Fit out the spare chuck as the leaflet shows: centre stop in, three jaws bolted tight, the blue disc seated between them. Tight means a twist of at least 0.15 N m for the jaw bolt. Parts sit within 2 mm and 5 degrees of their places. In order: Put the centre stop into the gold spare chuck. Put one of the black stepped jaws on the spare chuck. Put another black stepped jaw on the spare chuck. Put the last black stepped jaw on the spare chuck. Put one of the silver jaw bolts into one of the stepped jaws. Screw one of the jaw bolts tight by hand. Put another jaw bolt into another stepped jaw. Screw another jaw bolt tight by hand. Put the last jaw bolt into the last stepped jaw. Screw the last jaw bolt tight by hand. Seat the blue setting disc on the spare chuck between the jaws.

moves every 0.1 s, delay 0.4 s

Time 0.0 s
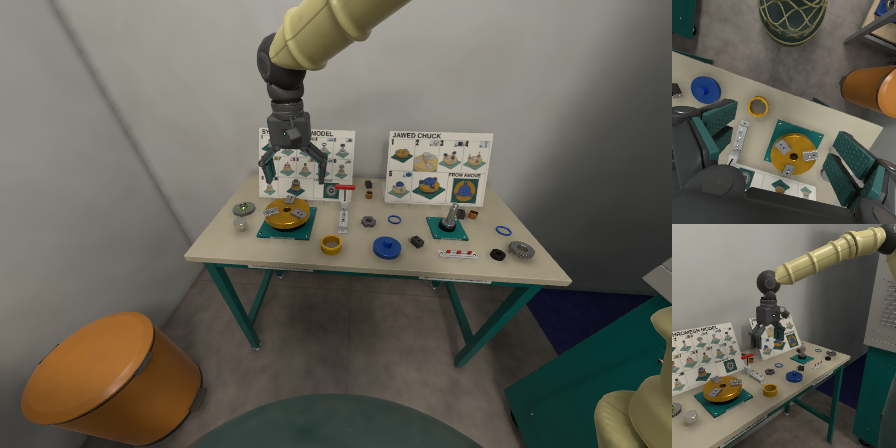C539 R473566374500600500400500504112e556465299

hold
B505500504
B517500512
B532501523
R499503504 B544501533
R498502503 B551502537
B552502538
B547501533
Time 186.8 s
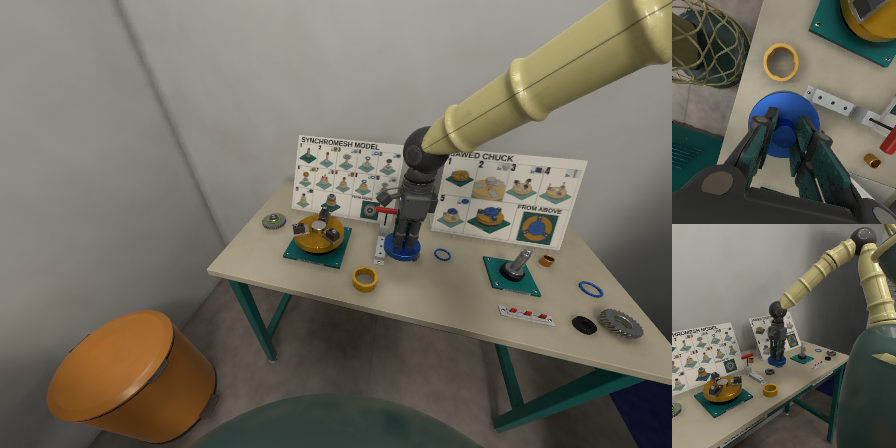C539 R539598359500600499517501599025e593463282

R456493528e468507523
R456494527501501500500e468508523
R456495527501502500500e467510523
R457496528501502501500
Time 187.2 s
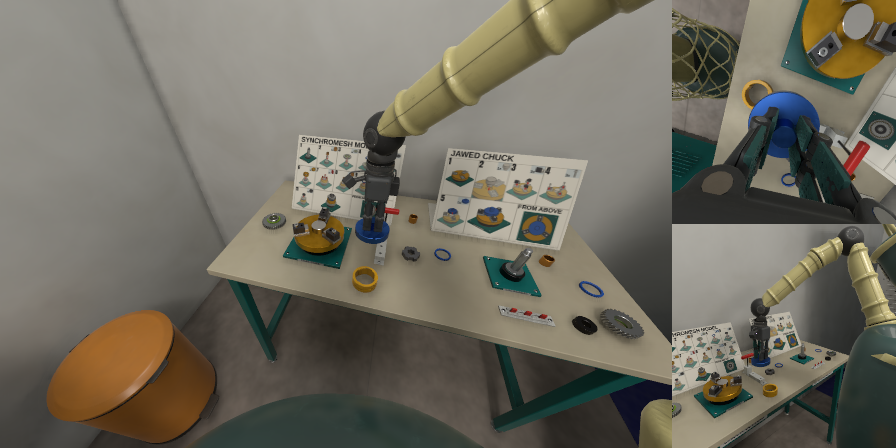C539 R520595371500600499520501598025e579464293

R457499527500502501500
R458507526500502500500e465516524
R462514524501502500500e467518524
R475519516e477515519
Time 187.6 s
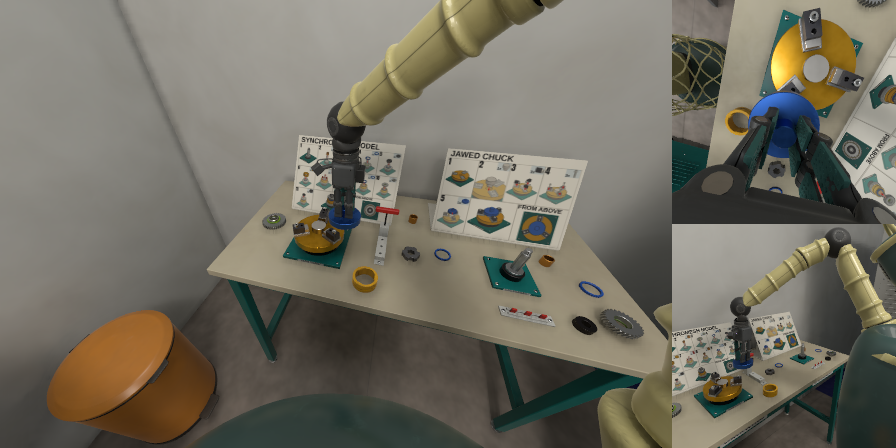C539 R501593383501600500522500598025e564468303

R490518507501501501500e488510512
R499511501e496505505
Re500501501
hold
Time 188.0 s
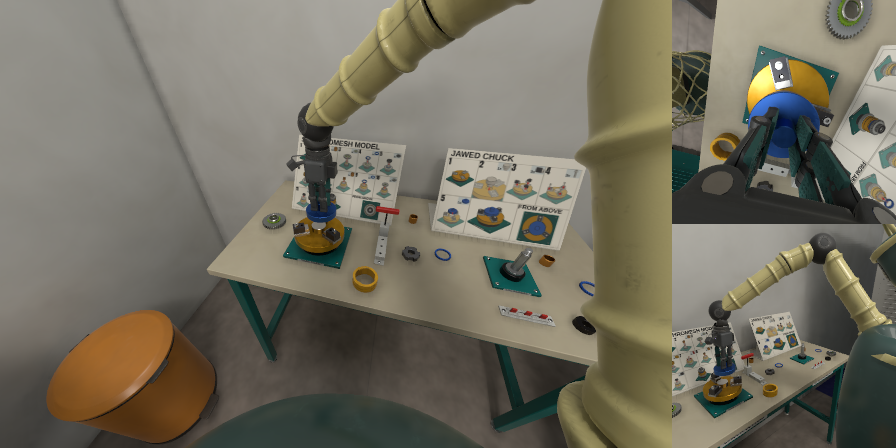C539 R484597394501600499525501597025e550475314

hold
hold
hold
hold
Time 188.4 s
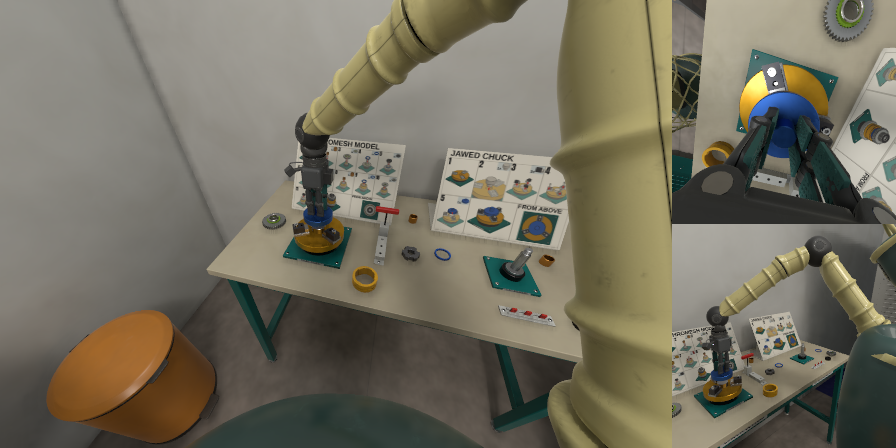C539 R482602395500600500525500597025e546478317

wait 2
R500501499504500499500
R500504499508500498500
R499504498508500498500
R499504499505500499500
R500506500502500499500
R501507500
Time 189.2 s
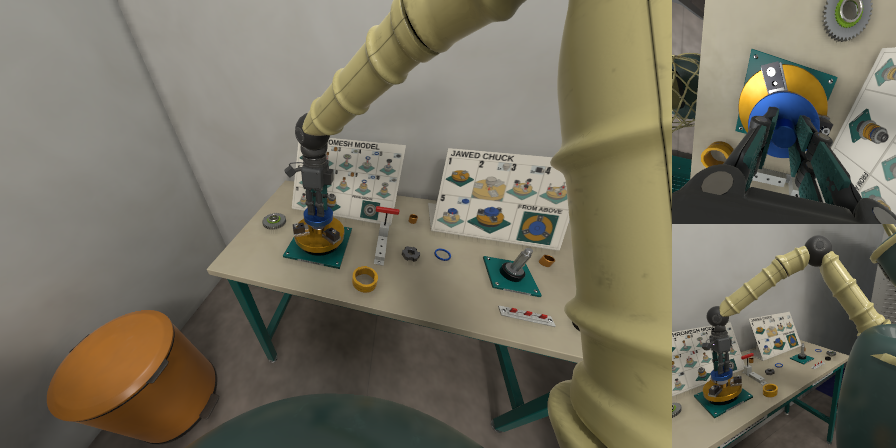C539 R482602395500600502525498597025e545477316

R500504498
R499501497
R499499497
R499499497
